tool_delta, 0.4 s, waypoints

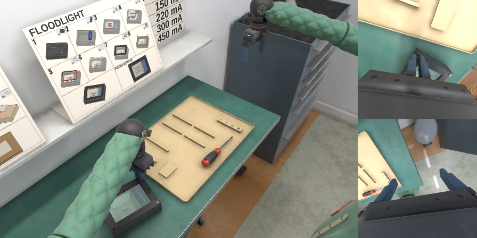R 314 628 1099, 0 100 0, 75 0 67, 110. L -150 800 583, 1 100 0, 80 -1 -60, 8. Camera 863, -1 68 74, 100 2 0

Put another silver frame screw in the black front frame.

R500500500500500500500 L501500500501499603499
